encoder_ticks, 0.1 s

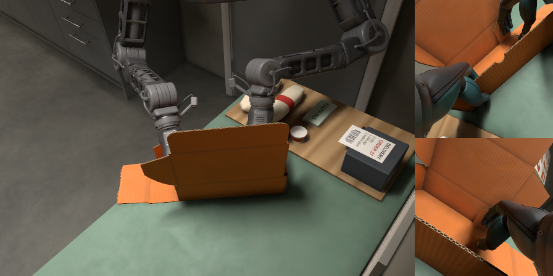R joints 5 21 -18 111 9 -54 22, 567 -166 854, 29 14 -95, 95 10 30, 41, tips 15 18 125, 21 75 126, 4 74 125, -13 75 121. L joints 38 26 -66 108 17 -81 58, 482 17 837, -5 0 -100, -98 18 5, 0, tips 16 -37 124, 21 -49 125, 5 -48 123, -13 -47 122. Torso joints 355. Base. Camera 1120 -81 1608, -67 -3 -74, 5 100 -8
2107,2282,1838,3309,2152,1428,2303,41,15,18,125,21,75,126,4,74,125,-13,75,121,2486,2346,1302,3281,2247,1132,2706,0,16,-37,124,21,-49,125,5,-48,123,-13,-47,122,355,0,0,2048

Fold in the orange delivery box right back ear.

2115,2275,1833,3303,2139,1415,2305,42,15,18,124,21,75,126,4,75,126,-12,74,121,2480,2347,1295,3278,2244,1135,2706,0,20,-72,106,19,-28,114,4,-43,120,-13,-47,121,354,0,0,2048
